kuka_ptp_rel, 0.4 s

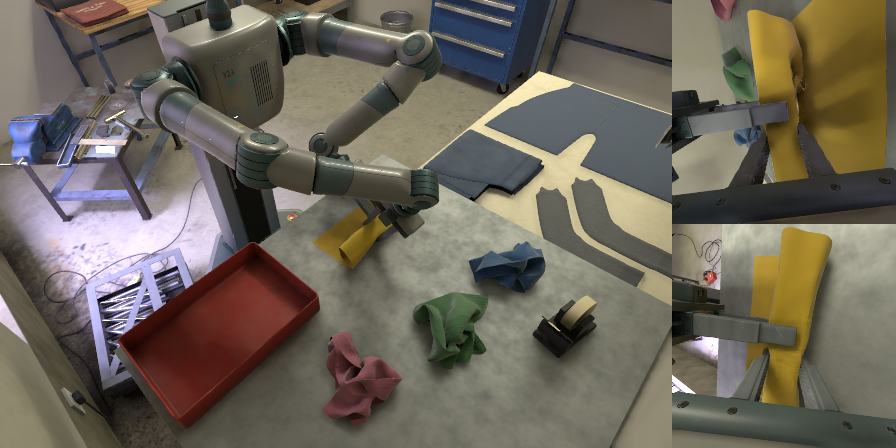R joints 93 2 -110 50 -54 98 -46, 630 -13 42, -50 0 -87, 87 1 -50, 43. L joints 98 11 -126 125 -156 94 41, 626 31 43, 86 1 -51, -51 0 -86, 43. Torso joints 659. Base. Camera 1134 -585 887, -51 45 -73, 70 71 -5

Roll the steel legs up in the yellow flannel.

R: PTP_REL {A1 -0.02, A2 -0.03, A3 0.00, A4 -0.09, A5 -0.01, A6 0.04, A7 -0.05}
R: GRIP(33.5)
L: PTP_REL {A1 0.47, A2 0.06, A3 0.75, A4 -0.39, A5 0.67, A6 -0.10, A7 -0.12}
L: GRIP(70.6)
